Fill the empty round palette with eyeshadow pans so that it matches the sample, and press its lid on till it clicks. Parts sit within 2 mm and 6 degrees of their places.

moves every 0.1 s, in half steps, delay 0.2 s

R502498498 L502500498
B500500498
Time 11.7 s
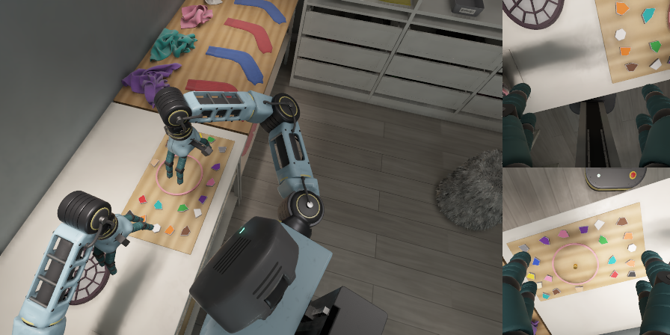C560 R459675355500600500448500414112t519434631i519566631m481566631r481434631e522654382 L425684297500600500552500586112t519566631i519434631m481434631r481566631e407662230

B499499492
L502498498 B498498484
B498496476
R504500499 B497495468
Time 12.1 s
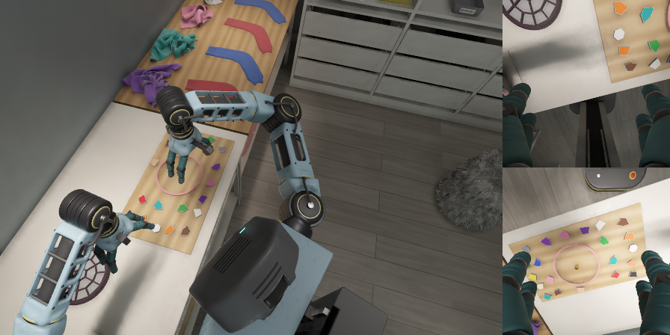C560 R462675357500600500446500416112t519434631i519566631m481566631r481434631e526654382 L426685299500600500554500584112t519566631i519434631m481434631r481566631e407662233

B496495460
B495494453
B494493447
B494492441
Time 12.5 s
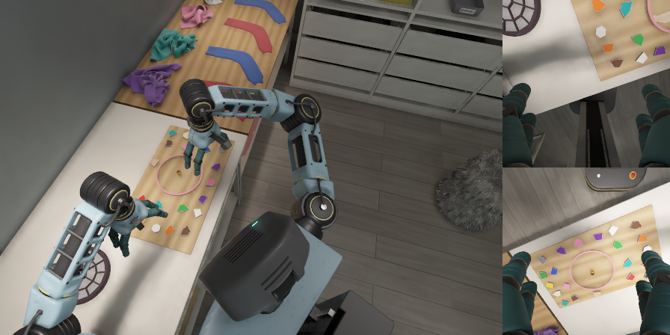C560 R477675364500600500437500422112t519434631i519566631m481566631r481434631e543654382 L435684311500600500563500578112t519566631i519434631m481434631r481566631e408662247

B493491435
B493490429
B492490425
B492490422
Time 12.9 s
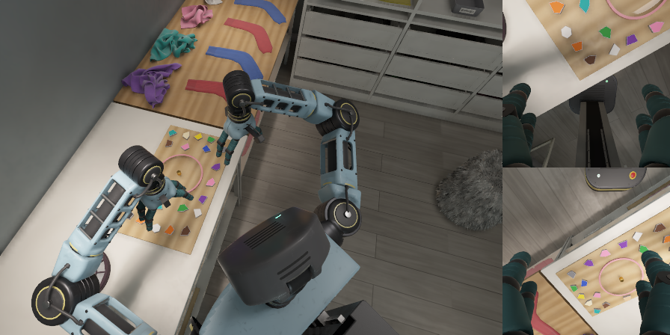C560 R502676372500600500423500436112t519434631i519566631m481566631r481434631e571654376 L451684327500600500577500564112t519566631i519434631m481434631r481566631e413662270

B491489420
B491489418
B491489416
B491489415
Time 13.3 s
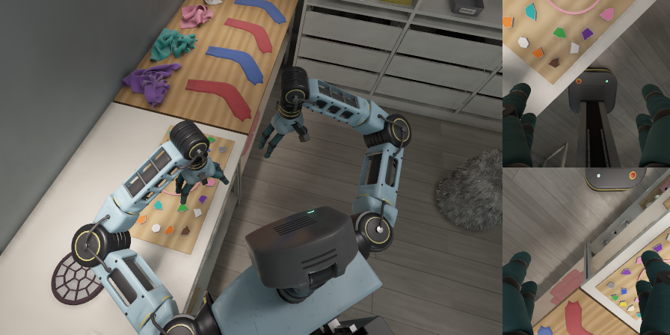C560 R536675374500600500410500456112t519434631i519566631m481566631r481434631e603654363 L475684343500600500590500544112t519566631i519434631m481434631r481566631e425662297

B491488416
B491489418
B492489420
B492490422
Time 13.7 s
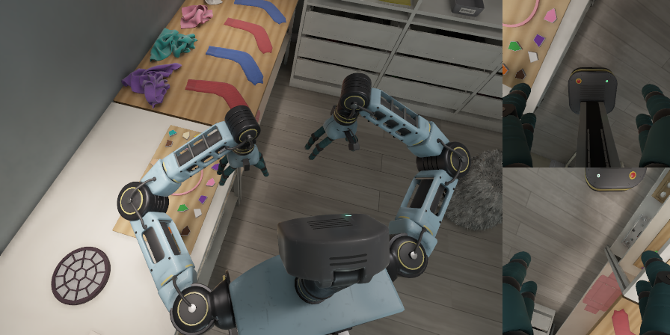C560 R571676369500600500402500480112t519434631i519566631m481566631r481434631e633654340 L505684354500600500598500521112t519566631i519434631m481434631r481566631e444662321

B492490426
B492491430
B493491435
B494492441
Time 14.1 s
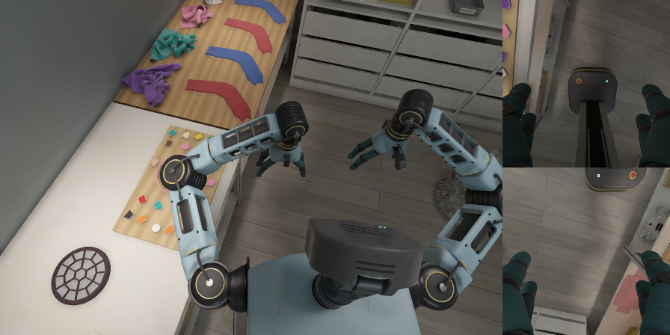C560 R600676356500600500400500502112t519434631i519566631m481566631r481434631e654654315 L532684356500600500600500498112t519566631i519434631m481434631r481566631e465662338

B495493447
B496494453
B496494461
B497495469
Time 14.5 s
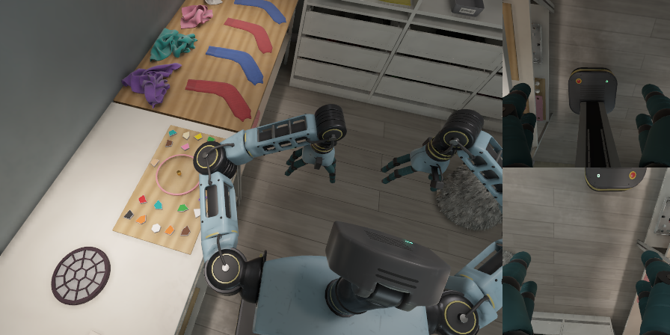C560 R619676343500600500402500518112t519434631i519566631m481566631r481434631e665654294 L552684354500600500598500482112t519566631i519434631m481434631r481566631e483662347

B497497476
B498498484
B499499492
hold
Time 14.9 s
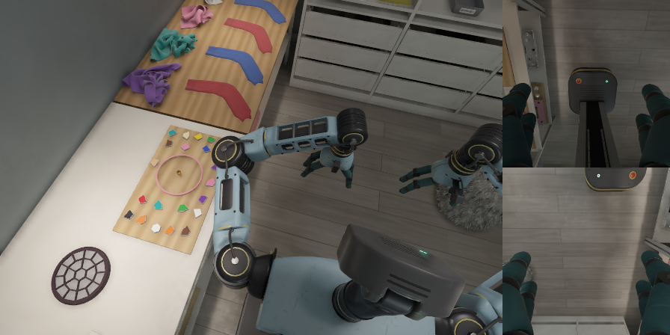C560 R627676336500600500403500526112t519434631i519566631m481566631r481434631e670654283 L561684352500600500597500475112t519566631i519434631m481434631r481566631e492662350

hold
hold
hold
hold
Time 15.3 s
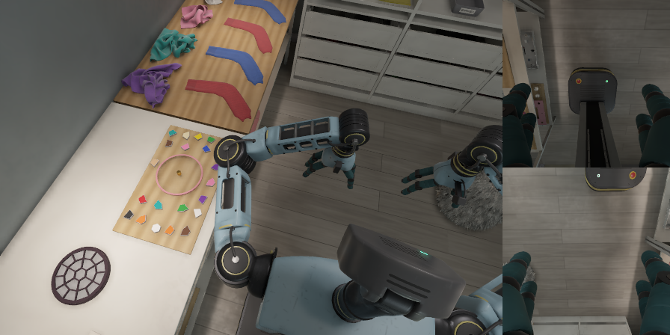C560 R627676336500600500403500526112t519434631i519566631m481566631r481434631e670654282 L561684352500600500597500474112t519566631i519434631m481434631r481566631e492662351

L500498498500498498500
L503492504500492490500
L508482509500482476500
L513468518499470460500
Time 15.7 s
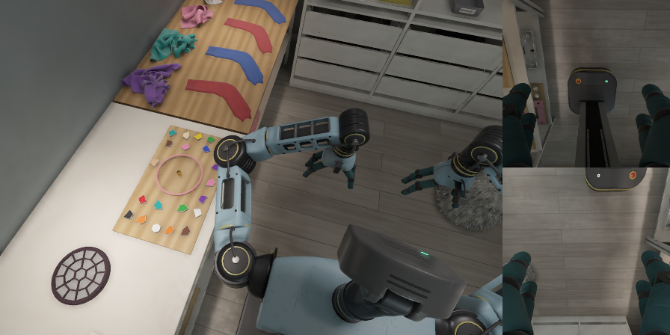C560 R627675336500600500403500526112t519434631i519566631m481566631r481434631e670654282 L561684352502600500597499476112t519566631i519434631m481434631r481566631e492662351

L515448528496458444500
L513422540495444426500
L503388552492434410500e416528483
L483354564491424396500e404532475
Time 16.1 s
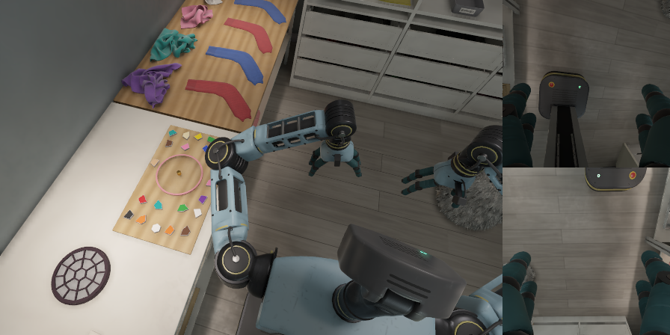C560 R627676336500600500403500526112t519434631i519566631m481566631r481434631e670654282 L565676357532595502595468499112t519566631i519434631m481434631r481566631e483665350

L454314571489420382500
L415278567490422370500
L372244544494430359500
L332220502503442353500
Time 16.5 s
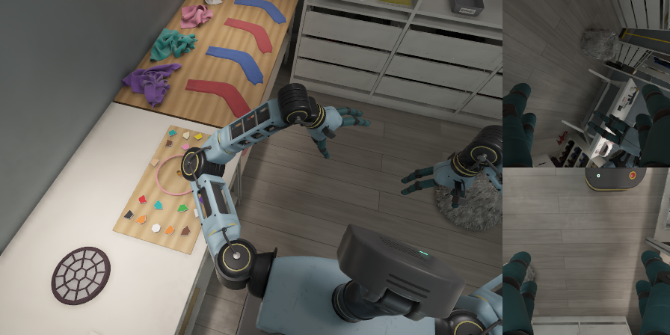C560 R627676336500600500403500526112t519434631i519566631m481566631r481434631e670655282 L560644370580554526543419539112t519566631i519434631m481434631r481566631e465670344

L306210438516460355500e379506396
Re499502504 L306220363532484364500e384490379
Re499502504 L336256294550508385500e396478367
L393312259566524417500e415466369
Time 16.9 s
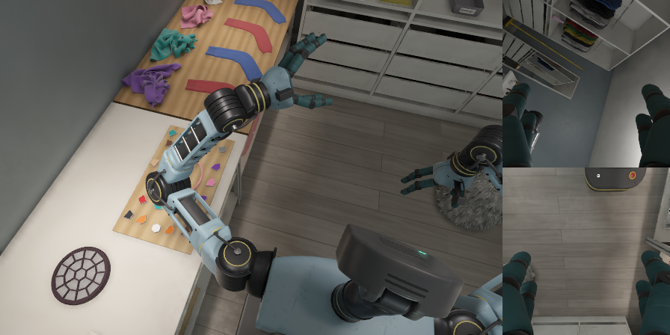C560 R626675336500600500403500526112t519434631i519566631m481566631r481434631e670655283 L528592364582475551454418534112t519566631i519434631m481434631r481566631e443671326

L458380284572528450500e442458383
L508438354569522477500e465454411
L532480431560512493500
L541504482551506501500e494448456
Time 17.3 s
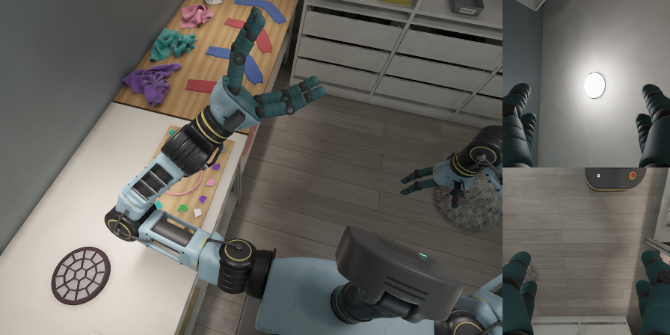C560 R626675335500600500403500526112t519434631i519566631m481566631r481434631e670655283 L515565327569431521428432512112t519566631i519434631m481434631r481566631e431663304

L545518504545504504500e504456491
L550528505542506505500e512458512
L553534502538510505500e515456516
L552538497535514504500e517452513
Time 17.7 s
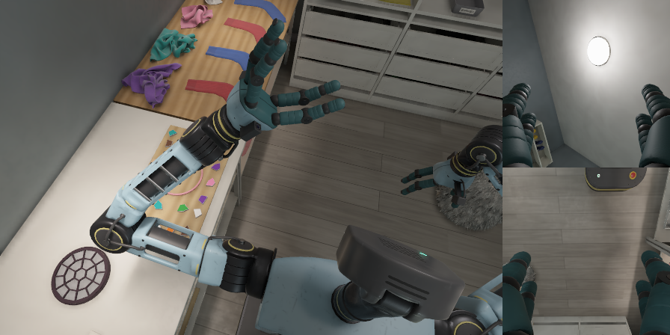C560 R627675336500600500403500526112t519434631i519566631m481566631r481434631e670655283 L523567325571429498429429494112t519566631i519434631m481434631r481566631e431655300

L550540495531516504500e520454519
L544540494527518501500e520458521
L537538493522518500500e521466527
L529534491518518499500e521472527
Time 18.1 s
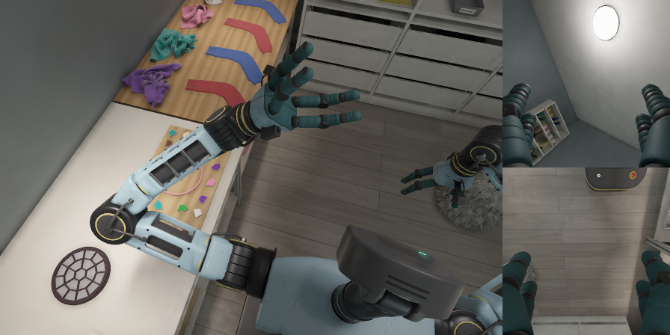C560 R627675336500600500403500526112t519434631i519566631m481566631r481434631e670655283 L532574324571433478430430487112t519566631i519434631m481434631r481566631e434647303

L523528492516516499500e519478525
L517524491512514498500e516482519
L511518494508510499500e513488516
L507510495504506499500e508494511
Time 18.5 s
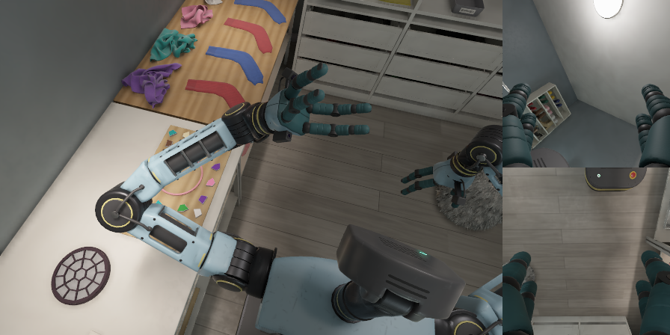C560 R627675336500600500403500526112t519434631i519566631m481566631r481434631e670655283 L536580323567435464427432487112t519566631i519434631m481434631r481566631e437643307

L503504495
hold
hold
hold
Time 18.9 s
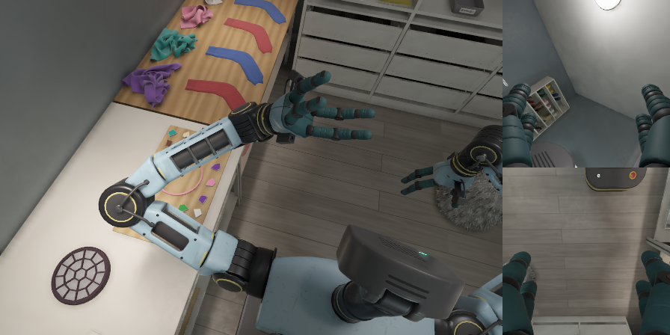C560 R627675336500600500403500526112t519434631i519566631m481566631r481434631e670655283 L537582322566435461427433488112t519566631i519434631m481434631r481566631e438643308

hold
hold
L499498496
L499498494
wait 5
L502498500502496500500
L503496504502490502500
